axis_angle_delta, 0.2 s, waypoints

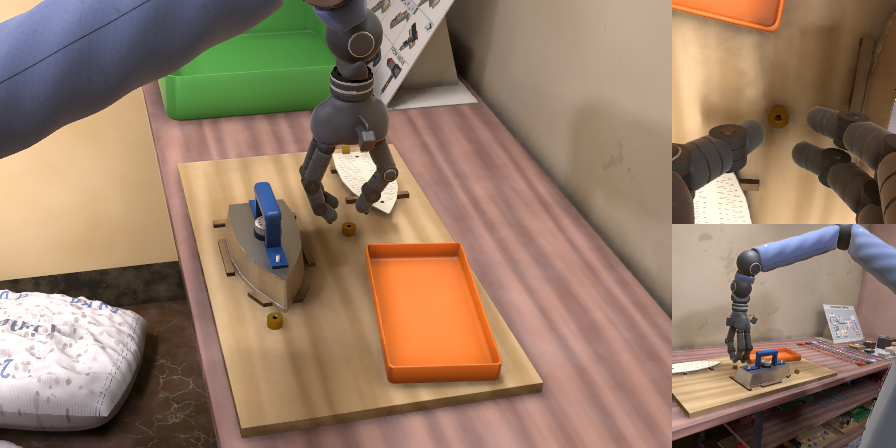R 734 -64 70, 0 1 -100, -99 15 0, 26, tips 0 -27 176, 15 27 178, -15 18 176. Base. Camera 221 -1218 830, 33 78 -53, 93 -38 3

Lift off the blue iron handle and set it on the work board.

position: -3.3 -1.3 4.3; rotation: -0.08 0.08 -0.99 0.5; gripper: 4.5; thumb: 0.0 -0.8 0.0; index: 0.0 0.7 0.0; middle: 0.0 1.5 0.2
base: 0.0 0.0 0.0
